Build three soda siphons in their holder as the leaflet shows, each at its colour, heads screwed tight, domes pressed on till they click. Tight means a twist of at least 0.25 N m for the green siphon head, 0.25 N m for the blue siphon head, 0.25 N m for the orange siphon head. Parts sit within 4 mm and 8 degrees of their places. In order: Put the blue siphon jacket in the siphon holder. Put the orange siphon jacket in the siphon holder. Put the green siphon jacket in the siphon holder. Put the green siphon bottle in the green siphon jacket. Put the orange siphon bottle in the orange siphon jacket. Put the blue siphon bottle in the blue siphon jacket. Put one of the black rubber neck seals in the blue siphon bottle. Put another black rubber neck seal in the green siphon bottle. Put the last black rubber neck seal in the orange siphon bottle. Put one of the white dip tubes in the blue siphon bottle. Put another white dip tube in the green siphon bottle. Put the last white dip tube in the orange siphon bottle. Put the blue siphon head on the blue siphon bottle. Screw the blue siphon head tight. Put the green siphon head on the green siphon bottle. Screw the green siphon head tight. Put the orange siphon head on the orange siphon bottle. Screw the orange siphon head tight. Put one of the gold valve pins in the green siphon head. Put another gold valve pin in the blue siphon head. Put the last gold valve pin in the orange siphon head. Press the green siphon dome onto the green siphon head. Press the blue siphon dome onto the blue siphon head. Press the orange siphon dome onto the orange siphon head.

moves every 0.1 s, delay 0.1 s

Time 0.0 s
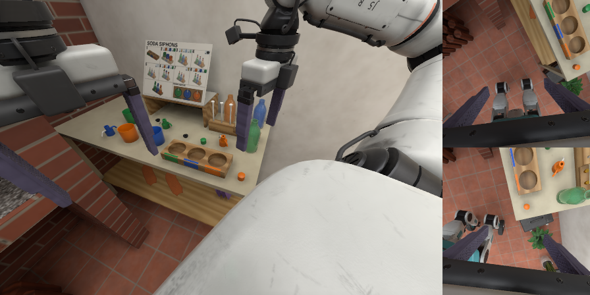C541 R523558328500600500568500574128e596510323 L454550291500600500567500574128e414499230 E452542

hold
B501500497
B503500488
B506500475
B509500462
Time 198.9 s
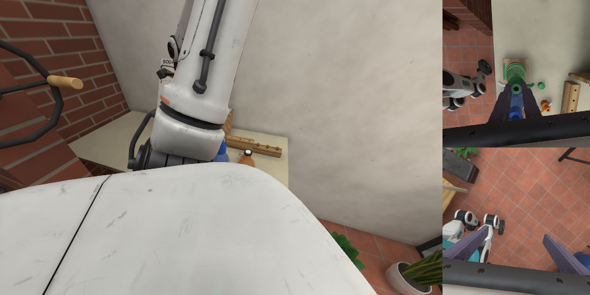C537 R564560152500600500519500402128e516511097 L475576369500600500528500596022e508469314 E579538

L500503500499536500500
L500502500499526500500
L500502500500515500500
hold
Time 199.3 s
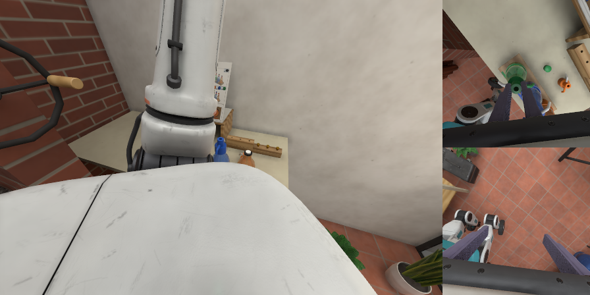C537 R564560152500600500519500402128e516511097 L475576369500600500575500567022e498465312 E579538

hold
L500502500500500500515
L500502500500500500513
hold
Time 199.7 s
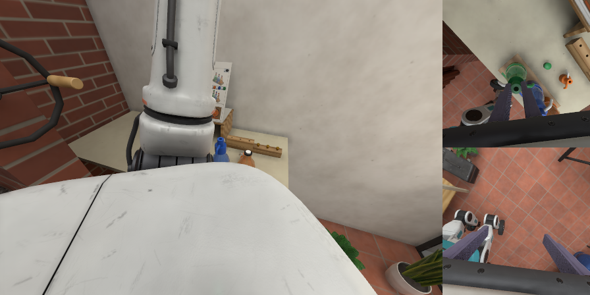C537 R564560152500600500519500402128e516511097 L475576369500600500577500563022e497465312 E579538

hold
L500500500500499500500
L500498500500491500500
L500496500500480500500
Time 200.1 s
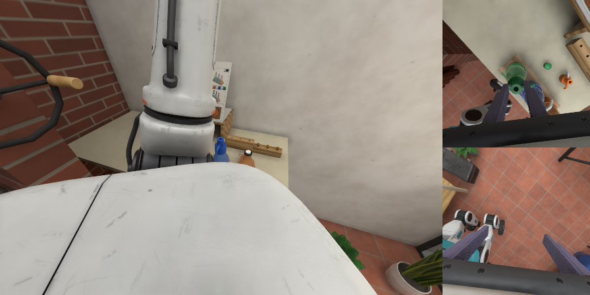C537 R564560152500600500519500402128e516511097 L475576369500600500574500568035e498465312 E579538

L500497500500468500500
L500499500500459500500
L500500500500453500500
L500501500500450500500
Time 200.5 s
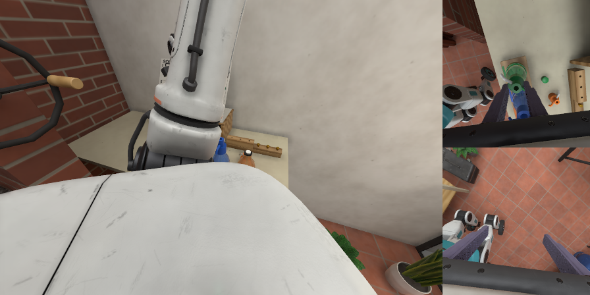C537 R564560152500600500519500402128e516511097 L475575369500600500523500597035e509469314 E579538

L500501500500449500500e531518510
L500500500500449500500
L500500500500449500500
L500500500500449500500
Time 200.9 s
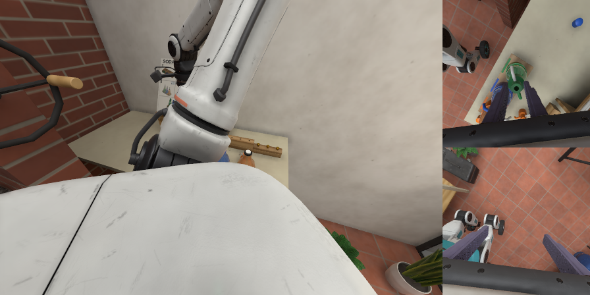C537 R564560152500600500519500402128e516511097 L475575369500600500456500590035e519475317 E579538

L500500500500449500500
L500500500501448500500
L500500500501448500500
L500501500500449500500
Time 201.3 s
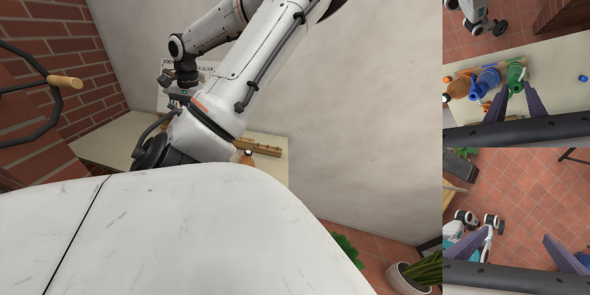C537 R564560152500600500519500402128e516511097 L475575369500600501402499521035e531487322 E579538

L500501500500449499500
L500500500500449500500
L500500500500449500500
L500500500500448500500
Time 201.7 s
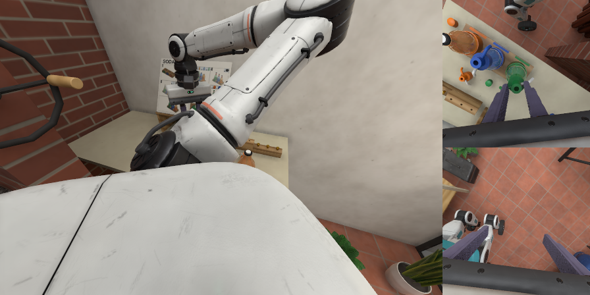C537 R564560152500600500519500402128e516511097 L475575369499600500411500454035e536495326 E579538

L500500500500448500500
L500500500500449500500
L499501500500448500500
L500501500500448500500
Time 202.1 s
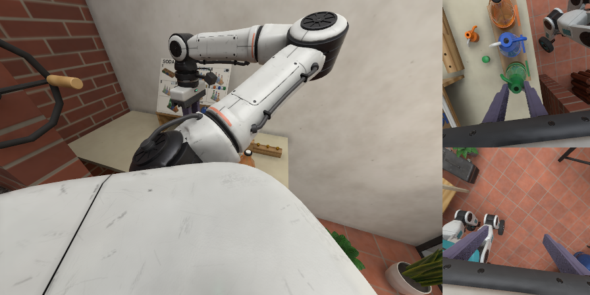C537 R564560152500600500519500402128e516511097 L475575369499600500480500402035e541508331 E579538

L500500500500449500500
L500500500500449500500
L500500500500448499500
L500500500500449499500
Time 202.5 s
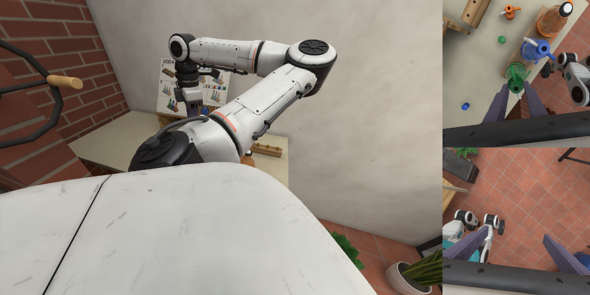C537 R564560152500600500519500402128e516511097 L475575369499600500547500412035e542514334 E579538

L500500500500451500500
L500500500500455500500e500502501
L500501500500465500500e499492498
L500501500500475500476
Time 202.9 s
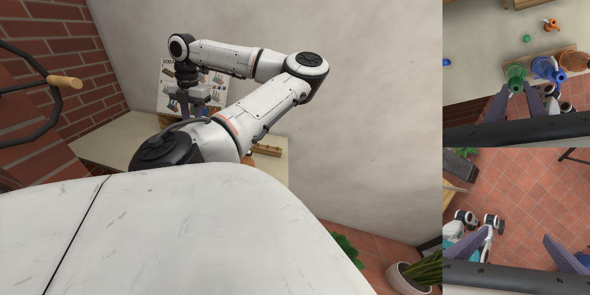C537 R564560152500600500519500402128e516511097 L475576369500600500593500464035e542519336 E579538

L500501500500486500500
hold
hold
hold
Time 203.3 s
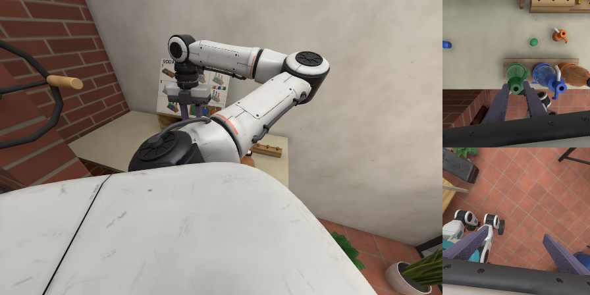C537 R564560152500600500519500402128e516512097 L475576369500600500598500481024e542519336 E579538

hold
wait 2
L500503500500510500500
L500505500500521500500
L500505500500532500500
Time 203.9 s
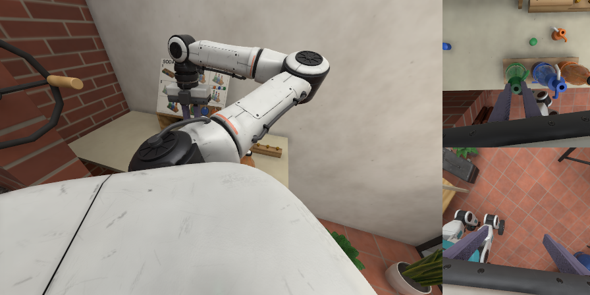C537 R564560152500600500519500402128e516512097 L475576369500600500596500471023e542518336 E579538

L500505500500542500500
L500505500500548500500
L500505500500551500500
L500505500500553500500e497480491
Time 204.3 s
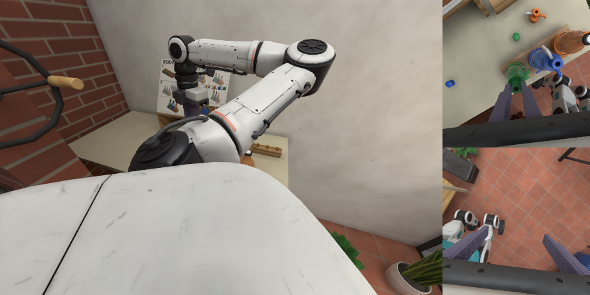C537 R564560152500600500519500402128e516512097 L475576369500600500567500425023e541513334 E579538

L500505500500553500500e496479491
L500505500500553500500e495480492
L500505500499553500500e494480492
L500505500499553500500
